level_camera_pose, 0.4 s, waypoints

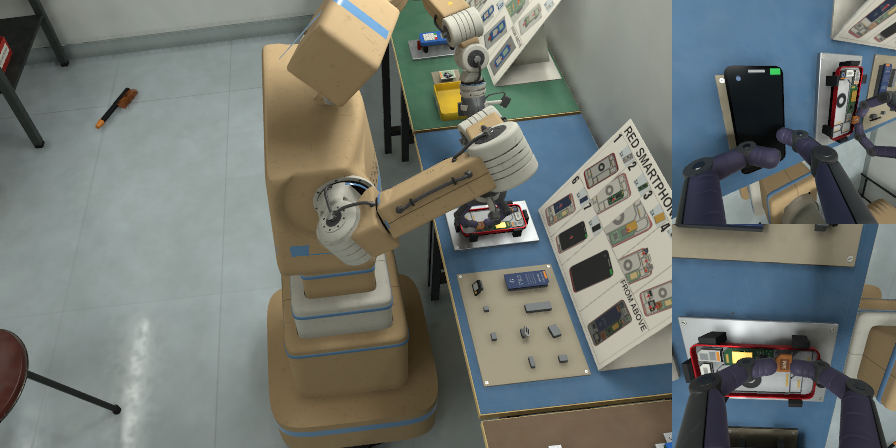R 230 1163 943, 0 100 0, -100 0 -9, 12, tips 0 -15 130, 0 13 130. L 244 1129 1137, 5 88 -47, 8 -47 -88, 0, tips 0 0 146, 0 -11 109. Base. Camera 1201, -7 77 64, 100 9 0
R558791486500600500400500491012t500500500i500500500 L561782534505588453508453412000t500500500i500500500 B500500500

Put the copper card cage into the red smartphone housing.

R558793486500600500400500493000t500505497i500492496 Lt500500501
